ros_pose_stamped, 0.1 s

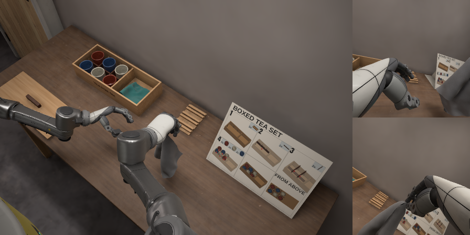R 633 -136 362, 34 2 -94, 94 5 34, 0, tips 18 46 133, 26 59 136, 6 57 134, -11 53 131. L 612 96 177, 21 -81 -55, -98 -15 -15, 55, tips 13 -15 134, 25 -86 136, 6 -86 136, -11 -87 131. Base. Camera 224 -554 1300, 41 38 -83, 66 -75 -2
right_pose: {position: {x: 0.6328, y: -0.1356, z: 0.3623}, orientation: {x: 0.677, y: 0.715, z: 0.125, w: 0.121}}
right_gripper: {position: 0.0000}
right_thumb: {thumb_x: 0.0179, thumb_y: 0.0462, thumb_z: 0.1329}
right_index: {index_x: 0.0255, index_y: 0.0589, index_z: 0.1357}
right_middle: {middle_x: 0.0058, middle_y: 0.0568, middle_z: 0.1339}
right_ring: {ring_x: -0.0114, ring_y: 0.0531, ring_z: 0.1312}
left_pose: {position: {x: 0.6123, y: 0.0957, z: 0.1774}, orientation: {x: 0.646, y: -0.599, z: 0.399, w: 0.254}}
left_gripper: {position: 0.0548}
left_thumb: {thumb_x: 0.0128, thumb_y: -0.0154, thumb_z: 0.1342}
left_index: {index_x: 0.0249, index_y: -0.0863, index_z: 0.1356}
left_middle: {middle_x: 0.0065, middle_y: -0.0865, middle_z: 0.1356}
left_ring: {ring_x: -0.0112, ring_y: -0.0870, ring_z: 0.1313}
base: {forward: 0.0000, left: 0.0000, turn_left: 0.000}

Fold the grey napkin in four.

right_pose: {position: {x: 0.6327, y: -0.1361, z: 0.3625}, orientation: {x: 0.663, y: 0.728, z: 0.127, w: 0.118}}
right_gripper: {position: 0.0006}
right_thumb: {thumb_x: 0.0189, thumb_y: 0.0559, thumb_z: 0.1291}
right_index: {index_x: 0.0237, index_y: 0.0511, index_z: 0.1323}
right_middle: {middle_x: 0.0058, middle_y: 0.0552, middle_z: 0.1332}
right_ring: {ring_x: -0.0114, ring_y: 0.0530, ring_z: 0.1312}
left_pose: {position: {x: 0.6123, y: 0.0958, z: 0.1774}, orientation: {x: 0.646, y: -0.599, z: 0.399, w: 0.254}}
left_gripper: {position: 0.0549}
left_thumb: {thumb_x: 0.0124, thumb_y: -0.0153, thumb_z: 0.1342}
left_index: {index_x: 0.0248, index_y: -0.0865, index_z: 0.1356}
left_ring: {ring_x: -0.0111, ring_y: -0.0871, ring_z: 0.1313}
base: {forward: -0.0002, left: -0.0001, turn_left: 0.000}
